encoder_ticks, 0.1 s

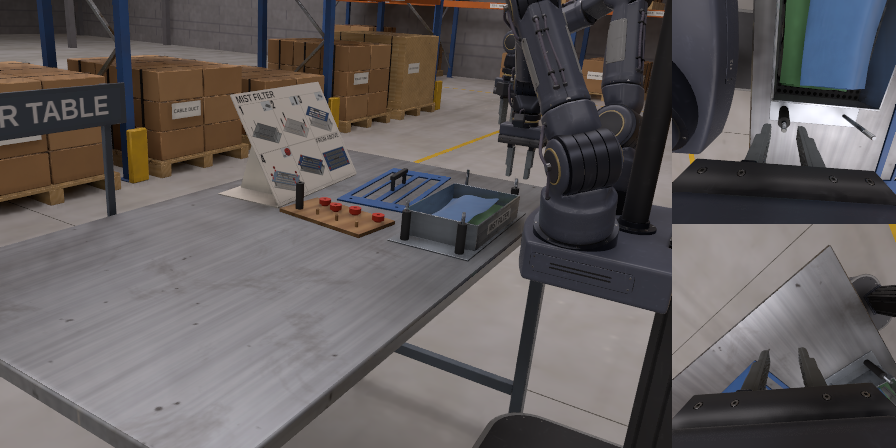R joints 17 10 -7 98 -19 65 -72, 389 -414 192, 0 0 -100, -82 57 0, 38. L joints -50 49 14 99 -25 54 -10, 270 -159 111, 0 0 -100, 100 0 0, 34. Torso joints 540. Base. Camera -144 1409 491, 49 -81 -33, -85 -53 5
2237,2161,1964,3165,1835,2784,1231,38,1475,2606,2208,3169,1762,2664,1932,34,540,0,0,2048

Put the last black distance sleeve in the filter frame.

2237,2161,1964,3165,1835,2784,1231,38,1475,2594,2212,3162,1769,2683,1927,34,540,0,0,2048
